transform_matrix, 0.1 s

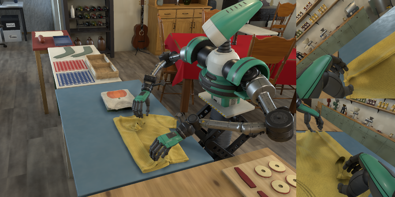R 440 -102 854, 3 36 -93, 85 49 22, 39, tips 15 20 124, 21 74 125, 4 74 125, -13 75 122, -28 77 109. L 506 236 847, 30 -1 -95, -95 0 -30, 39, tips 15 -20 124, 21 -74 125, 4 -74 125, -13 -74 122, -28 -77 110. Base. Camera 921 1044 1596, -36 -82 -46, -92 38 4
right matrix: -0.534 0.845 0.027 0.440 0.793 0.489 0.364 -0.102 0.294 0.216 -0.931 0.854; gripper: 0.039; thumb: 0.015 0.020 0.124; index: 0.021 0.074 0.125; middle: 0.004 0.074 0.125; ring: -0.013 0.075 0.122; little: -0.028 0.077 0.109
left matrix: -0.004 -0.952 0.305 0.506 -1.000 0.001 -0.010 0.236 0.009 -0.305 -0.952 0.847; gripper: 0.039; thumb: 0.015 -0.020 0.124; index: 0.021 -0.074 0.125; middle: 0.004 -0.074 0.125; ring: -0.013 -0.074 0.122; little: -0.028 -0.077 0.110
base: 0.000 0.000 0.000

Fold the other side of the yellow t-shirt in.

right matrix: -0.547 0.837 -0.007 0.432 0.788 0.518 0.332 -0.100 0.281 0.176 -0.943 0.869; gripper: 0.042; thumb: 0.015 0.018 0.124; index: 0.021 0.075 0.125; middle: 0.004 0.075 0.125
left matrix: -0.012 -0.968 0.252 0.495 -1.000 0.006 -0.025 0.237 0.023 -0.253 -0.967 0.863; gripper: 0.042; thumb: 0.015 -0.019 0.124; index: 0.021 -0.076 0.125; middle: 0.004 -0.076 0.125; ring: -0.013 -0.076 0.122
